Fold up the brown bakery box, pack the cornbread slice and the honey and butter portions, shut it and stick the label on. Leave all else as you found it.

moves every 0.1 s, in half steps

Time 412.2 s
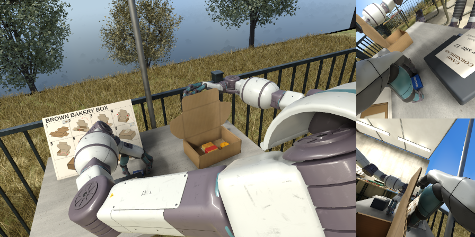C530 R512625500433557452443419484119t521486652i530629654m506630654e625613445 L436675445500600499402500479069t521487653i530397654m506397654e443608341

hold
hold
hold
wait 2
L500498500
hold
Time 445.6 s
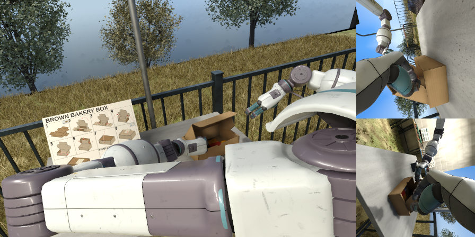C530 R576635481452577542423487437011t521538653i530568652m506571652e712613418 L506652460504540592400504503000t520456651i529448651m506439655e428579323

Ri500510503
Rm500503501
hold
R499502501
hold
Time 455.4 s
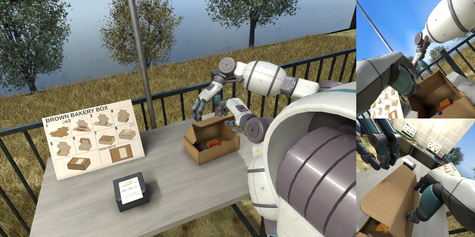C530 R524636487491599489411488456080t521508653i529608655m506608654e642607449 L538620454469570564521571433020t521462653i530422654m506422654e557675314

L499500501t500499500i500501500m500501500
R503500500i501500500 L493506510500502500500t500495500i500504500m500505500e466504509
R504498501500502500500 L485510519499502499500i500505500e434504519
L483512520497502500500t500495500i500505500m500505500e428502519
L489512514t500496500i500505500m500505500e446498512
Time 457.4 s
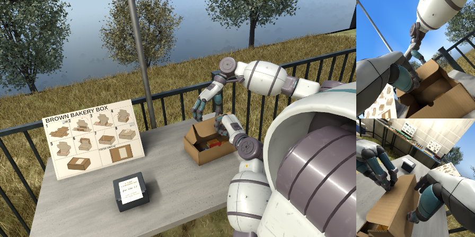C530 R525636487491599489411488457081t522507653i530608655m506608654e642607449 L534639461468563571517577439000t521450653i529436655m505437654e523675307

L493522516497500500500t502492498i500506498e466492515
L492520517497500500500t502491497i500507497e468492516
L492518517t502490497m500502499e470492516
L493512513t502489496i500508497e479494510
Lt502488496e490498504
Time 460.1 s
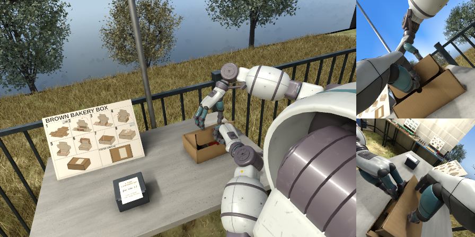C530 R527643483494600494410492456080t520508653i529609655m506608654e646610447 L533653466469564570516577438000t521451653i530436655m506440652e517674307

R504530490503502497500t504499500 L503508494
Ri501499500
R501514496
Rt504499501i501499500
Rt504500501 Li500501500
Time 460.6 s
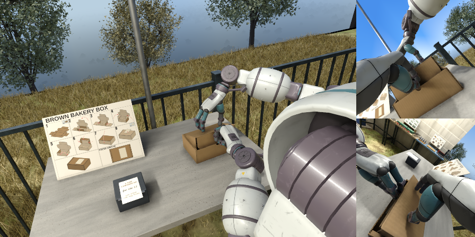C530 R527646482496600496410494457081t520507653i529608654m506608654e647611447 L533654465469564570516577438000t520451653i530436654m506441652e518674306

R501512499t505500501
R501516499500502500500 Lt500501500i500496501m499491503
R501520499501506499500i501499500 L497498503t500510500i500488501m500490501
R501522496 L501498496t500515500i500482501m500485502
R501520493500504497500i502499500 L504498487t500514500m500479502
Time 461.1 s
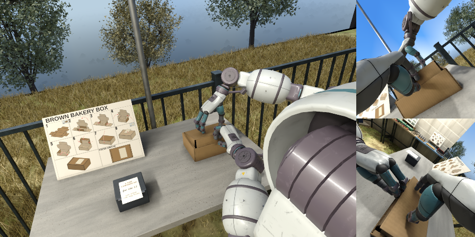C530 R527649482497600497409496459081t522507654i530608654m506608654e648612446 L534654464469564570516577438013t520462653i530429654m506429653e518674305

R501520493 L510494476i500482500
R503516494501502499500i500501500e510502498 L512488467t501503500i500485500m500491501e498500476
R503516494503502500500i499501500e511502497 L515486462i500492499m500498500
R501514496e508502497 L511484457t501499500i500501500
R501518496500502500500t502501499 L477488444503500500500i500505501m500501500
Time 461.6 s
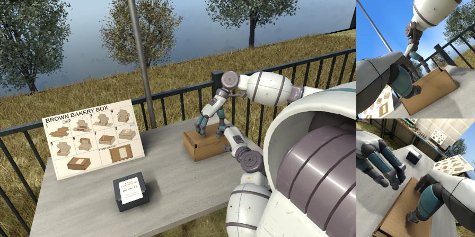C530 R528653481498600499408498460081t523507654i530608654m506608654e649612446 L536651455469564571516577438031t521467653i530414654m506417654e518674299

R501518496500504500500t501501499 L436490431
R500516497501504499500 L411492425504500499500e428476407
R499516496t500501500 L410488423507500499500e425468405
R500516497 L410490423506500500500
R501516499 L411490425506500500500
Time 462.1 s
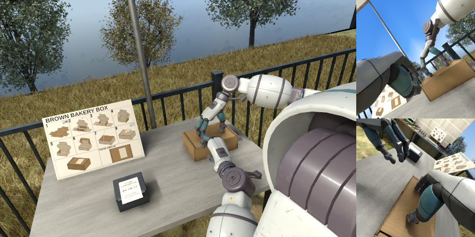C530 R528656480499600499408499462081t522507653i530608654m506608654e650614445 L515648436470561574516579441028t521466653i530417655m506418655e502668276

Rt500502500 L411492425506500500500e448452399
L413492423506500500500e454448399
Rt499501501 L411490425506500500500e462444399
L411492425506498500500e478444400
L411492425506498500500e490444401
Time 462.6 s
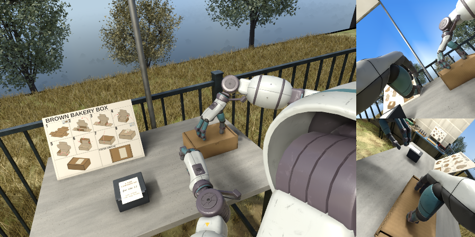C530 R528657480499600499408499462081t522508654i530608654m506608654e650614445 L493645416471557577516582445028t521466653i530418655m506418655e491654250

L413492423506498500500e505448404
Rt499501500 L411490425506500500500
L413490426507500501500
Rt499501500 L411492425
R500504500501500501500 L411494425506498500500
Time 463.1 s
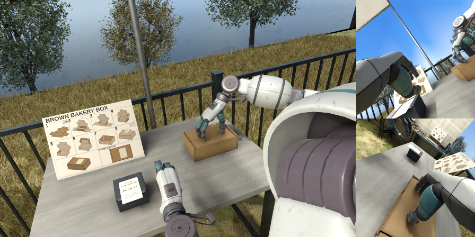C530 R528657480499600499408499462080t522508654i530608654m506608654e650614445 L471643396472554579516584449028t521466653i530418655m506418655e497642227

L410492426506498500500
L411492425506498500500
Rt498501499 L411490425506498500500
L417492430506498500500
L446496455e552520504
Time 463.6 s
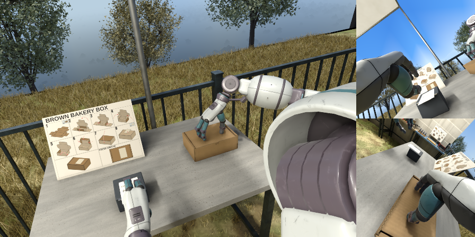C530 R528657480499600500407499462080t521508653i530608654m506608654e650614445 L450640377472550582516587453028t521466653i530418655m506418655e515642219

L477500483503498500500e528516508
Le509508506
hold
hold
R500486500t500504500i500498500m500498500 L499528510
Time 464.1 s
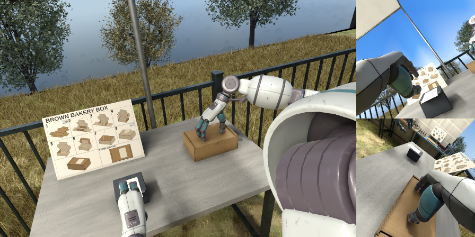C530 R528657480499600500408499462080t521508653i530608654m506608654e650614445 L448640376471549582516587453028t521466653i530418655m506418655e518644220

R501470501t501507500i500494500m500495500 L496556518
R500456503t501510500i500491500m500492500 L495572523e546552553
R506456506499502501500t501511500i500489500m500490500 L493570524499500499500e540546553
R530460527497510506500t500511500i500489500m500489500 L490564530e522540552
R560466553496516510500t500510500i500489500m500488500 L486554537
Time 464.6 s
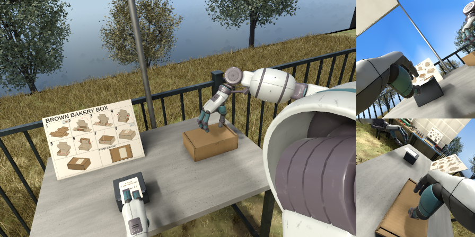C530 R532647484497600499406497466052t522523653i530594654m506595654e653611446 L446658383471550582517587453028t521466653i530418655m506418655e528656232

R579472568495520514500t500509500i500489500m500488500 L486532540
R580468573496522516500t500508500i500489500m500489500 L488510538
R580472570496522516500t500508500i500489500m500489500e569494486 L489500534
R574472564496520516500t500508500i500489500m500489500e562492488 L489502531
R549482542497514509500t500508500i500495500m500495500 L492500520
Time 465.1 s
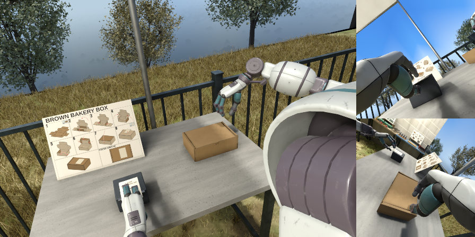C530 R551639501483599497403483483023t522535653i530577655m506578655e670610443 L443660392471550582517587453028t521466653i530418655m506418655e522659240

Rt500501501i500499500m500499500
R499502501t501510498i500492498m500496499
Rt500499500i500498500m500498500
Rt500502500
Rt500503500i500499500m500499500 Li500503500m500502500
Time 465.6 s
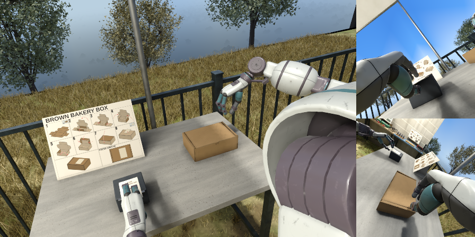C530 R551639502483599497403483485016t522539653i530574654m506575654e671610443 L443660392471550582517587453028t521466653i530418655m506418655e520659240

Rt499499500i500501500m500501500 Lt500497501i500506500m500505500
Rt500501500i499500500m500499500 Li500506500m500505500
Ri500502500m500501500 Lt500496501i500507500m500505500
Lt500494500i500507500m500505500
Ri500501500 Lt500494500i500507500m500505500
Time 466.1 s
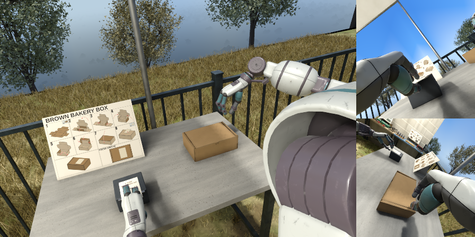C530 R551639502483599497403483485014t522540653i530574654m506575654e671610443 L443660393471550582517587453016t521462654i530426655m506424655e520659240

Lt500493500i500507500m500505500
Lt500494500i500507500m500505500
Lt500494500m500505500
Lt500494499i500503499m500505500
Lt500497499i500504499m500501500
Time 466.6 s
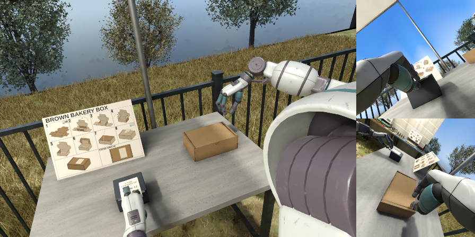C530 R551639502483599497403483485015t522541653i530575654m506576654e671610443 L443660392471550582517587453001t522454654i530433656m506432655e521659240

Lt500493498i499508498m500501499
Lt501489496i499512496m500502498
Lt501485495i499513495m500504498
hold
Li499513495
hold
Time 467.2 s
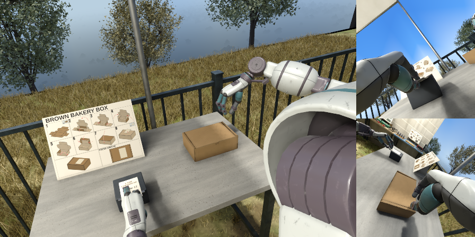C530 R551639502483599497403483485015t522541653i530575654m506576654e671610443 L443660393471550582517587453000t521452653i529434656m506433654e521660240

hold
L500488500
L500474500
L499464499
L500458497
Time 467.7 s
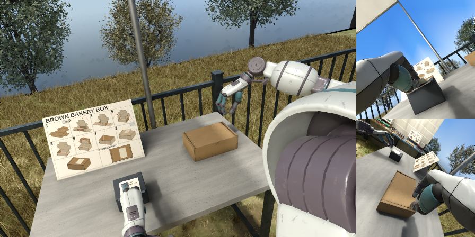C530 R551639502483599497403483485015t522541653i530575654m506576654e671610443 L443655393471550582517587453000t521450653i529435655m506433654e516657237

L503432500
L509412511
L533422535
L556450560e395450510
R500502500 L572476576e416478538
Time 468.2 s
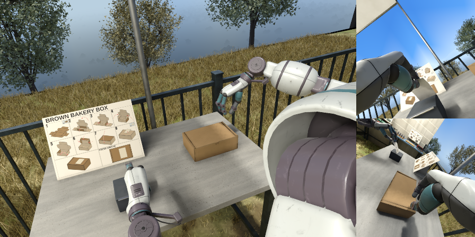C530 R551639502483599497403483485015t522541653i530575654m506576654e671609443 L451638401471550582517587453000t521450653i529435655m506433654e492642231

L577490581e436500557
L580500581e454518570
L577498581e464526580
L577500581
L577500581
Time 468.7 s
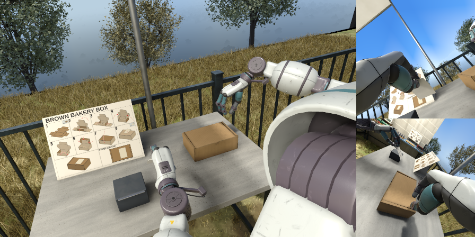C530 R551639501483599497403483485015t522541653i530575654m506576654e671610443 L468637420471550582517587453000t521450653i529435655m506433654e480646249

L577502581t503489496m500503498e493538593
L577500581e500538595
L577500581
L579500580
L579500580e528538597
